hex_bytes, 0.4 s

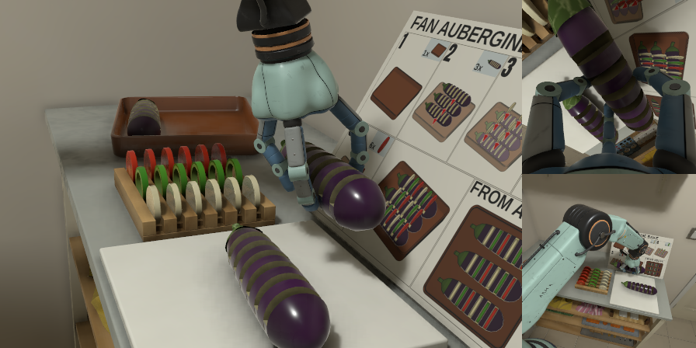R 64 250 692, 24 97 8, 73 -13 -67, 61, tips 0 -33 145, 43 21 146, -29 17 146. Base. Camera 346, 1 33 94, 100 -2 0

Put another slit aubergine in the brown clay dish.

AB840281F7E6805879ACF80D7F97FF7F48197FF80F8057F5800800800
